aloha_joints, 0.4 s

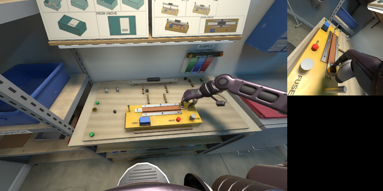R joints 102 77 -114 107 119 -52 -55, 423 -264 107, 0 0 -100, 33 94 0, 11, tips 14 23 105, 12 55 106, 6 38 58, -9 35 52, -18 34 47. Torso joints 684. Base. Camera 129 -9 542, 66 -4 -75, -7 -100 0
[1.774, 1.343, -1.985, 1.862, 2.078, -0.907, -0.954, 0.14, 0.014, 0.023, 0.105, 0.012, 0.055, 0.106, 0.006, 0.038, 0.058, -0.009, 0.035, 0.052, -0.018, 0.034, 0.047, 0.684, 0.000, 0.000, 0.000]

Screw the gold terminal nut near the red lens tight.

[1.774, 1.343, -1.985, 1.862, 2.077, -0.907, -0.953, 0.20, 0.004, 0.020, 0.105, 0.022, 0.058, 0.106, 0.006, 0.038, 0.057, -0.009, 0.035, 0.052, -0.017, 0.034, 0.048, 0.684, 0.000, 0.000, 0.000]
